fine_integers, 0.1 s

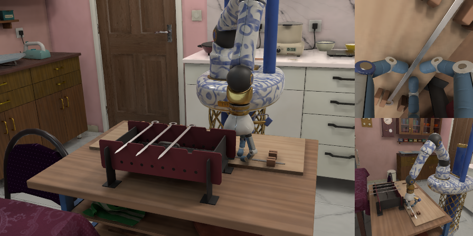R 469 140 11, 0 0 -100, 100 -3 0, 22, tips 0 -19 132, 16 10 132, -17 9 132. Base. Camera 1452 349 482, -88 -36 -32, -37 93 -4
46938,14035,1100,-22577,-21846,-7,2171,0,-1863,13210,1636,952,13219,-1667,912,13217,0,0,0

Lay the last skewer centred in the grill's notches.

46935,14029,1057,-22580,-21844,-5,1340,0,-1363,13210,1236,753,13220,-1267,713,13217,3,3,0
